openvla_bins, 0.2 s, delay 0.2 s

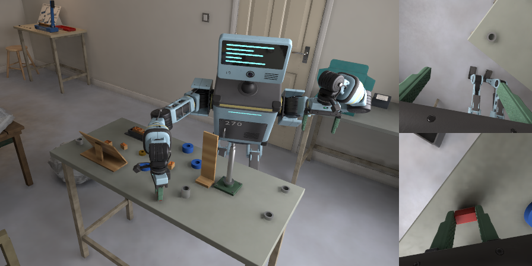R -168 253 1242, -6 87 49, -34 -48 81, 33. L 497 -18 1254, -4 87 49, -99 -11 12, 110. Base. Camera 858, 5 -87 -49

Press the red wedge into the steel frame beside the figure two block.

129 117 122 128 128 128 51 128 128 128 128 128 128 255 128 128 128
